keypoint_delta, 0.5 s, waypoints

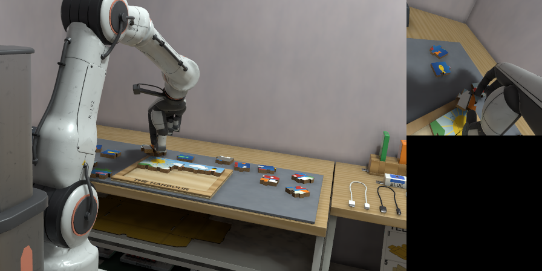R -116 382 1344, -3 100 2, -28 -3 96, 23, tips 24 36 155, 24 98 157, 9 64 89, -14 61 80, -31 59 72. Base. Camera 434, 2 24 97, 100 -8 0

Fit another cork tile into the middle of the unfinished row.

R581508404482498513521500484t501515495i502486495m500500500r500500500l501499500
